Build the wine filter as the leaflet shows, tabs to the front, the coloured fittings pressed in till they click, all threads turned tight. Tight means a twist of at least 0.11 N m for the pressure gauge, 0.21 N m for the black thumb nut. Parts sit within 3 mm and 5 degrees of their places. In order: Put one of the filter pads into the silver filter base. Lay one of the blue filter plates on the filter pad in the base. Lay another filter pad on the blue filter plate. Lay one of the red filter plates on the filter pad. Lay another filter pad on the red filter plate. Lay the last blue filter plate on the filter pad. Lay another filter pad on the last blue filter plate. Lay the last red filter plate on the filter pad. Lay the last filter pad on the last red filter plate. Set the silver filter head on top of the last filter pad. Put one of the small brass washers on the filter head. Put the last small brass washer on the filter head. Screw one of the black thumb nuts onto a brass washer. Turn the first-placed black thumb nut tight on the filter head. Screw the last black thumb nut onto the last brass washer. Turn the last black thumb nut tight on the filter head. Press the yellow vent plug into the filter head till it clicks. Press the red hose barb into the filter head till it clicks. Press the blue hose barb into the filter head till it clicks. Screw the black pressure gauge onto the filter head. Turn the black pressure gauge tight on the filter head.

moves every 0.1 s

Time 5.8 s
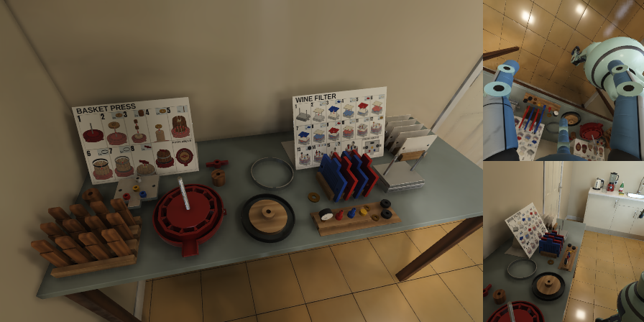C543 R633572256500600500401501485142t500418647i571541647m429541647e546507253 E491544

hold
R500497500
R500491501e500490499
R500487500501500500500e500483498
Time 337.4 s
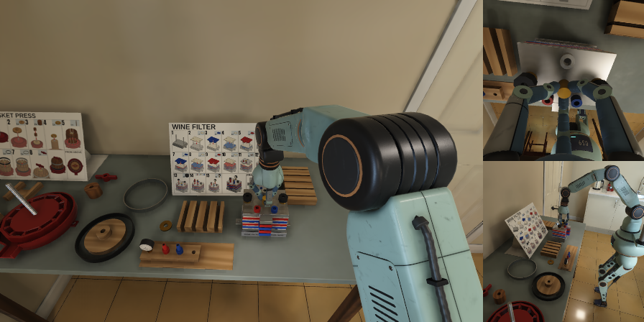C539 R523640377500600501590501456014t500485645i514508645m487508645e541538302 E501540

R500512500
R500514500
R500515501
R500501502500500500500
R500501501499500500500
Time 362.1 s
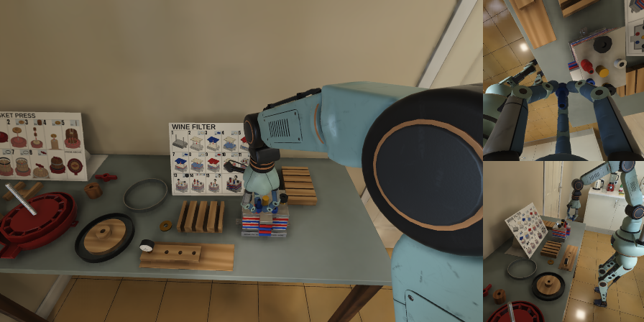C539 R518622357499600500581500558016t500483646i512507646m485508646e542521282 E501540

R545507527499511499500
R530518527499509499500
R516522524500507499500t500511494i488492493m513491492
R506517516501504499500t500513494i487491492m515490491
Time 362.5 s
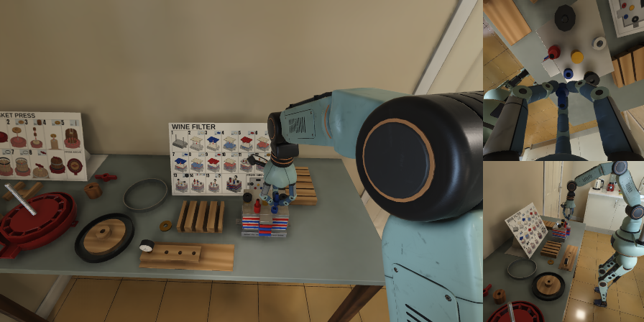C539 R530630367500600499588501547016t500483646i512507646m485508646e546527290 E501540

R502510509501502500500t500511494i488492493m513491492
R500504503t500510496i491494495m511493494
hold
hold
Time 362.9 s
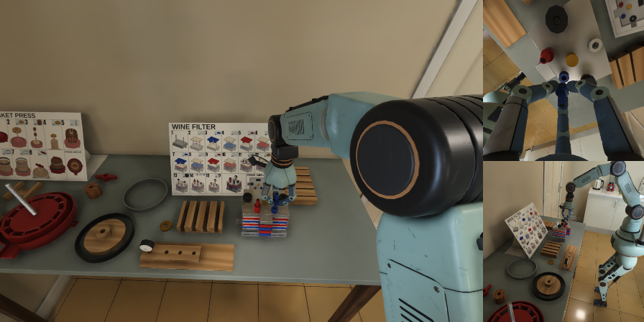C539 R530631369500600499589500547016t500483646i512507647m485508646e546529293 E501540

hold
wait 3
R500501500t500516492i484489490m518488489
R500503501t500522487i476485483m525484482
R500505501t499523487i475485482m526484481
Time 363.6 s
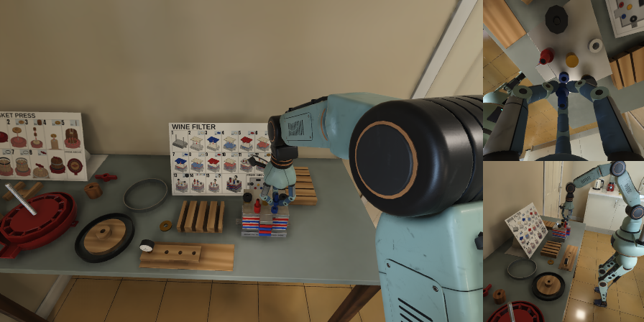C539 R530632369500600499588500547015t500483646i512507646m485507646e546529293 E501540

R500505501
R500505501501500500500
R500506501i476484482
R500506501
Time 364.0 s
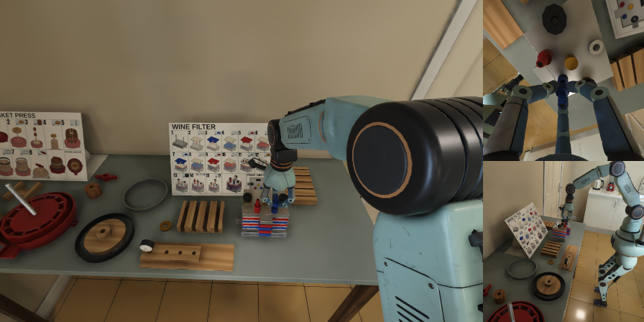C539 R530635369500600500588500547015t500484646i512507646m485508646e545530294 E501540

R499505501
R499505501
R500506500
R501506500
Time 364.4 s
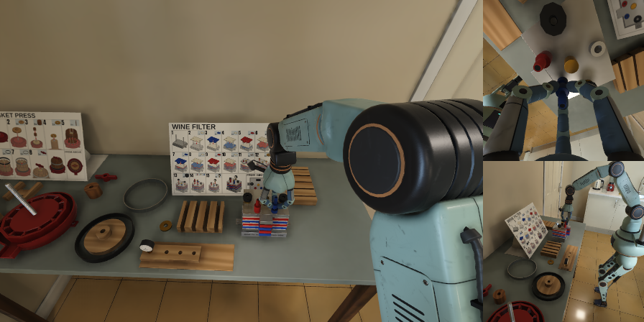C539 R530637369500600500588500547015t500484646i512506646m485508646e545531295 E501540

R500505500
R500505500
R500505500
R500504500
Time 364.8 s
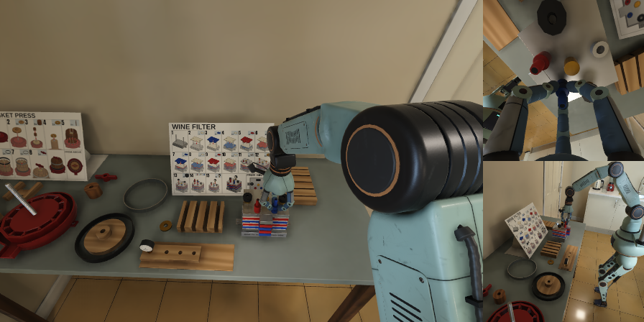C539 R530639369500600500588500547015t500484646i512506646m485508646e545531296 E501540

R500503500
hold
Rt499524485i473483480m528482478
Rt499527483i470482476m531480474
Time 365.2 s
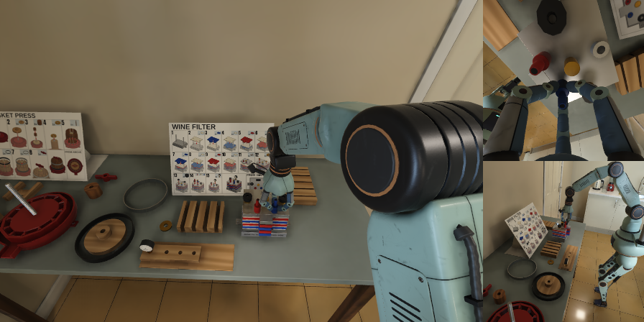C539 R530639370500600500588500547015t500484646i512506646m485507646e545531296 E501540

Rt499529480i467480472m534479470
Rt499529480i467480471
R500502500t499529481
R500503500t499529481
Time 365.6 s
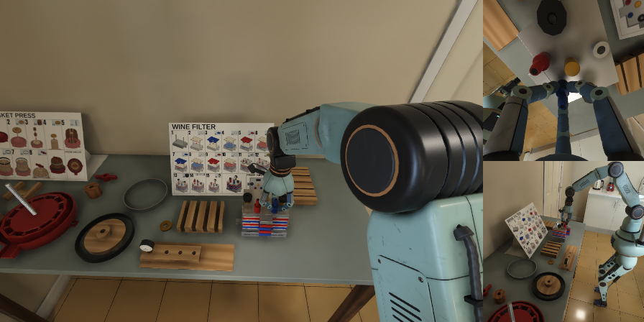C539 R530640370500600500588500547014t500484645i512507646m485508646e545531296 E501540

R500505500
R500506500
R500507500
R500509500
R500510500
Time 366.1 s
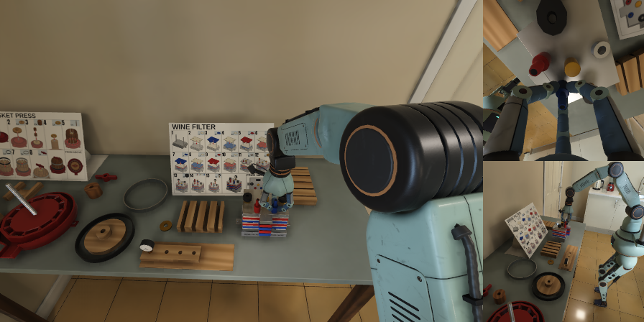C539 R530640370500600501588500547014t500484645i511506646m485507645e545532297 E501540

R500510500t500528482i465480469m535481471
R500512500
R500513500
R500514501
R500516501
R500517500
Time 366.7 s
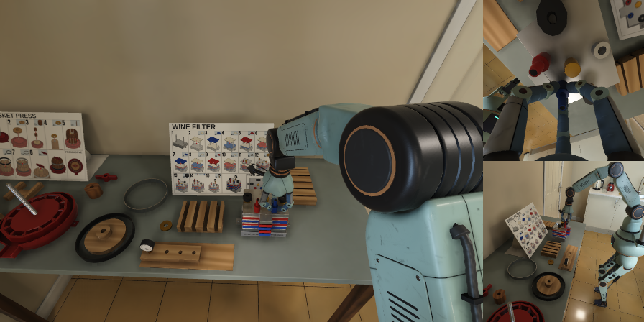C539 R529640370500600501588500547014t500485645i511507645m485508645e545532298 E501540

R500501501
hold
hold
hold
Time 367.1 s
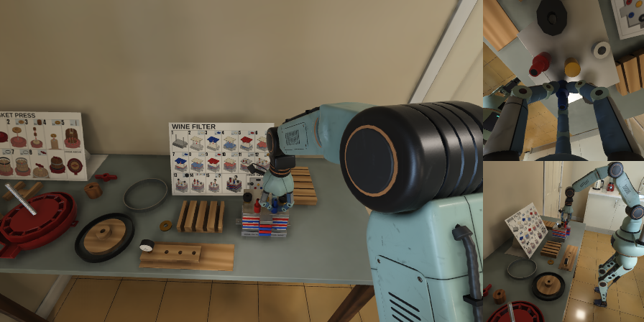C539 R530640370500600500588500547014t500485645i511507646m485508645e545532297 E501540

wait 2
R500501500
R500500500
hold
Rt500523487i471483477m531483478
Rt500520489i474485481m527485482
R500500500
